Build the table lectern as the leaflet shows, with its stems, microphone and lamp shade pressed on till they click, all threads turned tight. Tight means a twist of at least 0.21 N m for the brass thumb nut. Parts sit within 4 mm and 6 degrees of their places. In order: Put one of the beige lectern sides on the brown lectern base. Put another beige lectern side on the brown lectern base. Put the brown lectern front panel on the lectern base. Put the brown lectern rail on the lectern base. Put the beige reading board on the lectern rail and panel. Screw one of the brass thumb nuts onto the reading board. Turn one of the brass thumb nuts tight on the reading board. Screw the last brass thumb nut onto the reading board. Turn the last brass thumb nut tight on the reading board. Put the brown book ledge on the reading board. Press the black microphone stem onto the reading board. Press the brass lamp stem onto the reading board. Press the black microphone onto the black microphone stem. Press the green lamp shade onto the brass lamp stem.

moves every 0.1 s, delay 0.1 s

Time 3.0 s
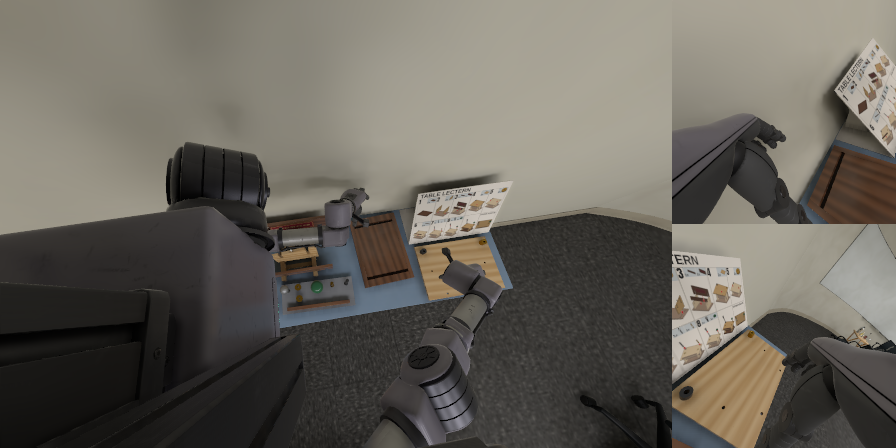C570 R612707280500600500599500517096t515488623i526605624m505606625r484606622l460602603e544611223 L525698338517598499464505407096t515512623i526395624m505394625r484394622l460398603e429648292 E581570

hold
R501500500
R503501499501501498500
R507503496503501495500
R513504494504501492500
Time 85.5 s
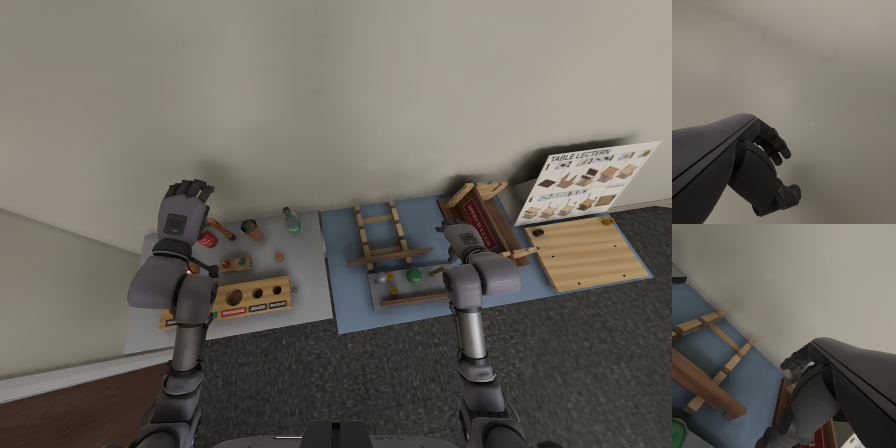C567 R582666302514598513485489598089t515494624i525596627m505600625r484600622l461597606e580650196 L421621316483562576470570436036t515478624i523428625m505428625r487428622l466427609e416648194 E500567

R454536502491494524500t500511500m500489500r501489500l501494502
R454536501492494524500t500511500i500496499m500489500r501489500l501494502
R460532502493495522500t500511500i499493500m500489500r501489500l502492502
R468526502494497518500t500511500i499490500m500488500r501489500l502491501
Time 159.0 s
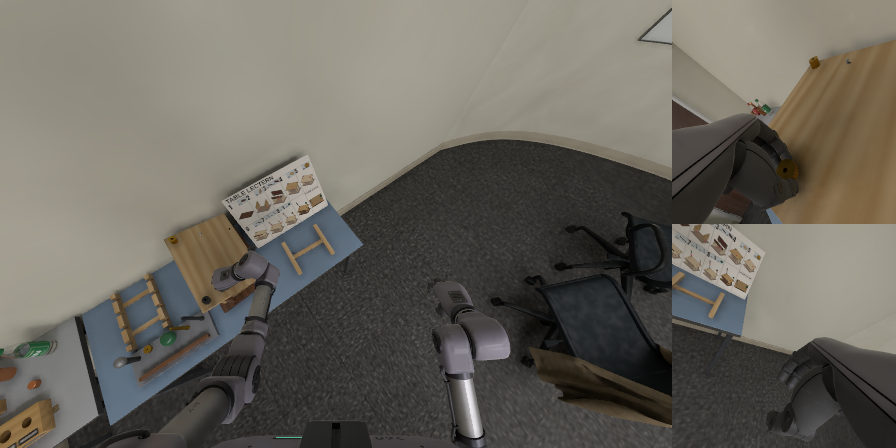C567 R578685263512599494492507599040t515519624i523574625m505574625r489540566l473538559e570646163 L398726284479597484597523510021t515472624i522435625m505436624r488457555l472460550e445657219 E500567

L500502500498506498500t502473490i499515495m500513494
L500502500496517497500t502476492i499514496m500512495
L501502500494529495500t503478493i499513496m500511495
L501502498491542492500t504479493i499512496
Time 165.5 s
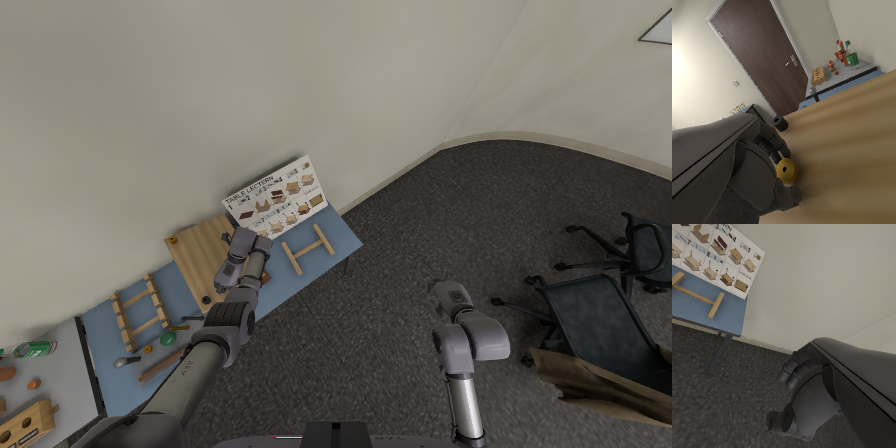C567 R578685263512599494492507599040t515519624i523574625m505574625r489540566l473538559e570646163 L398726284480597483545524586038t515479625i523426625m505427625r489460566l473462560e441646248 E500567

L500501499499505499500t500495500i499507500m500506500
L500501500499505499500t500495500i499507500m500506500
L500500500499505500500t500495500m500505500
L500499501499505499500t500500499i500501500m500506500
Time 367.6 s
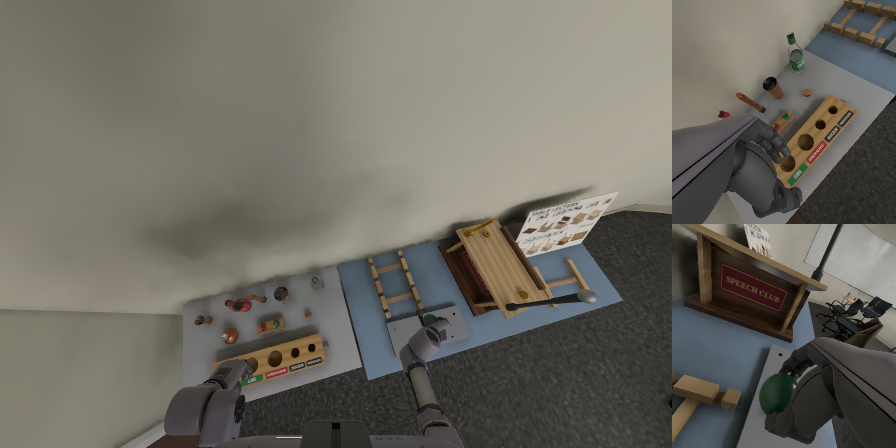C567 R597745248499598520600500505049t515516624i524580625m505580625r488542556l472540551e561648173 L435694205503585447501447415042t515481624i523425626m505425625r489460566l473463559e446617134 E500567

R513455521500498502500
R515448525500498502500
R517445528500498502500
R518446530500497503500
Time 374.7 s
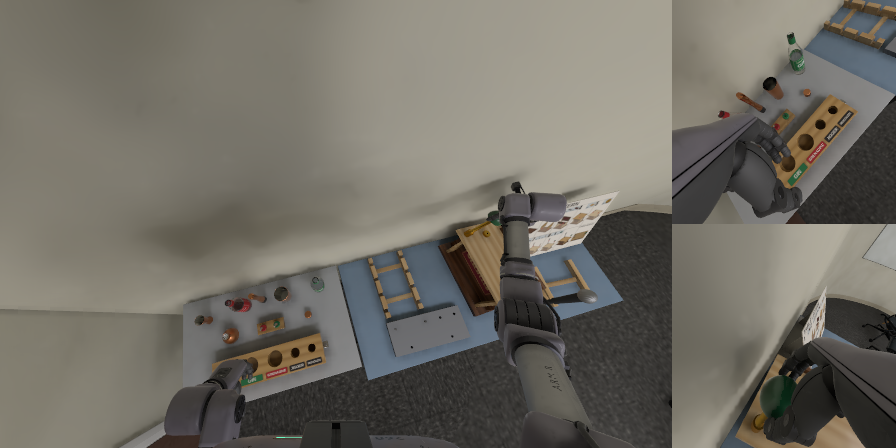C567 R646683333471595512593525528059t515511624i524584625m505584626r488543556l472540551e599630246 L435694205503585447501447415042t515481624i523425626m505425625r489460566l473463559e446617134 E500567

R505484499500500500500t500491500i501510500m500511500r500498508l500499504
R506479497t500494500i501508500m500508500l500499504
R509471493i500503500m500503500r500500504l500499504
R515463483m500499500l500499504
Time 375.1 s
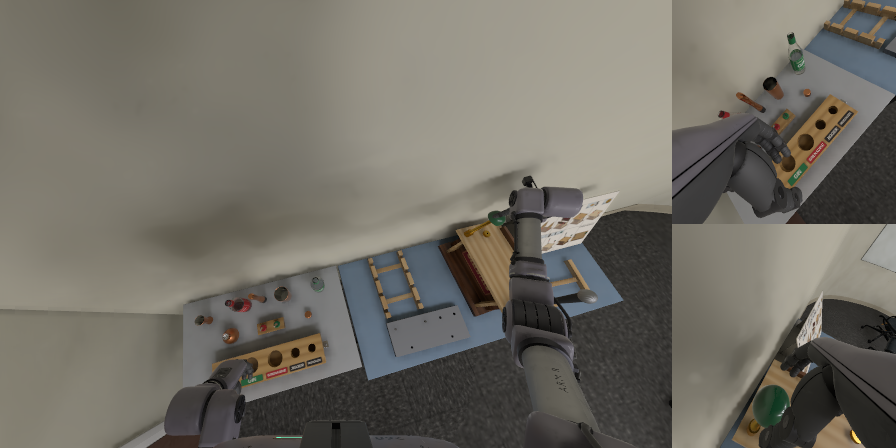C567 R649673332471595513593525528082t515500624i525597626m505597625r489540565l473538557e604628244 L435694205503585447501447415042t515481624i523425626m505425625r489460566l473463559e446617134 E500567

R517460473500501501500i500498500
R516463468i500497500m500498500
R514469469i500498500
R510475473
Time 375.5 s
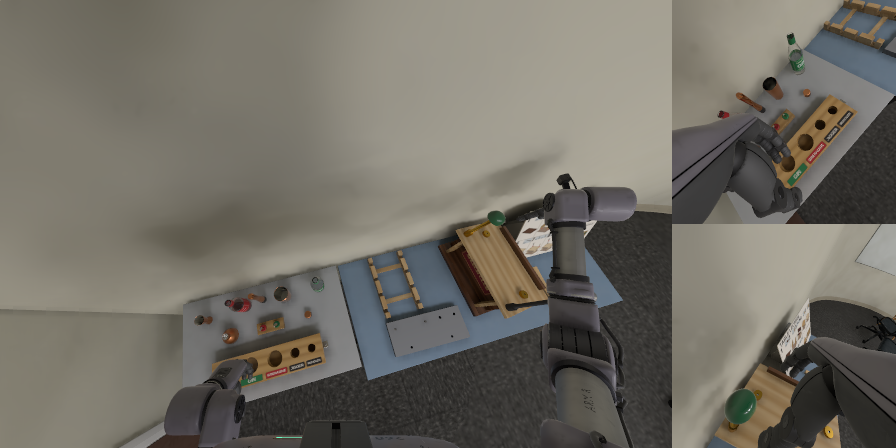C567 R656657320471595513593525527080t515499624i525594626m505595625r489540566l473538560e619622230 L435694205503585447501447415042t515481624i523425626m505425625r489460566l473463559e446617134 E500567

R507480479499499500500
R503489488
R501496496
hold
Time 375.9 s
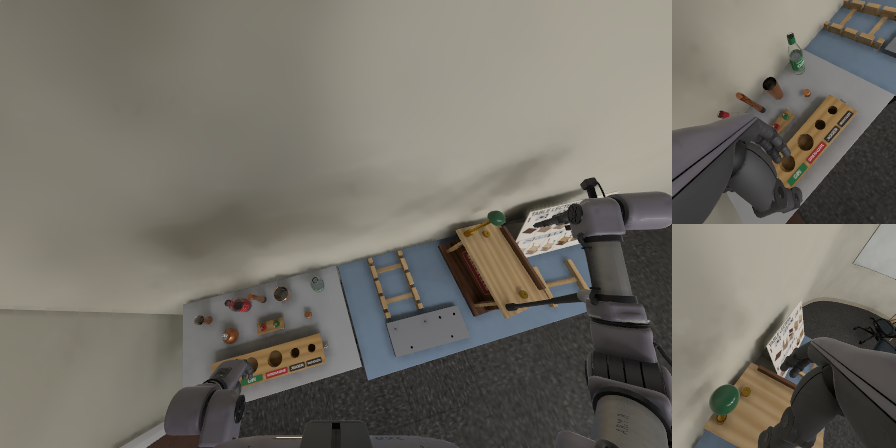C567 R658652314471595512593525528080t515499624i525594626m505595625r489540566l473538560e626616222 L435694205503585447501447415042t515481624i523425626m505425625r489460566l473463559e446617134 E500567

hold
hold
hold
hold
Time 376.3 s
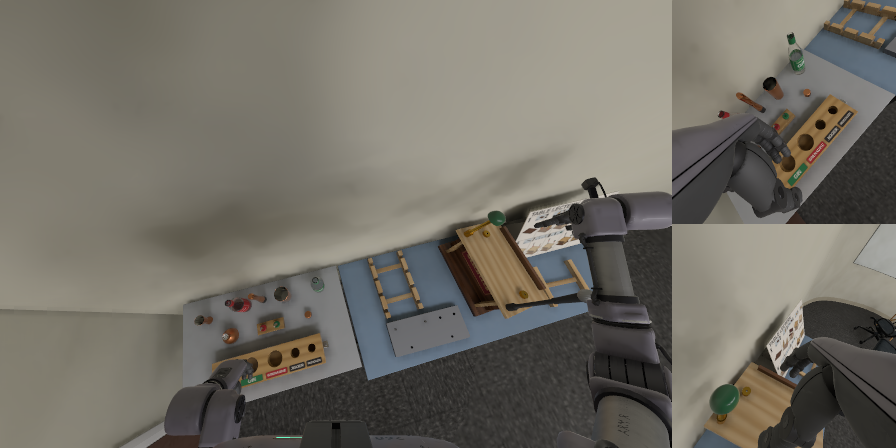C567 R658652314471595512593525528080t515499624i525594626m505595625r489540566l473538560e626616222 L435694205503585447501447415042t515481624i523425626m505425625r489460566l473463559e446617134 E500567

hold
hold
hold
hold
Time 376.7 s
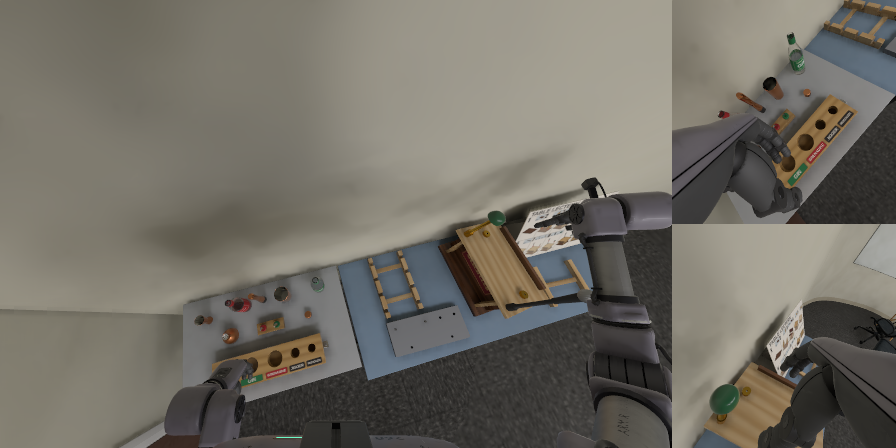C567 R658652314471595512593525528080t515499624i525594626m505595625r489540566l473538560e626616222 L435694205503585447501447415042t515481624i523425626m505425625r489460566l473463559e446617134 E500567

done
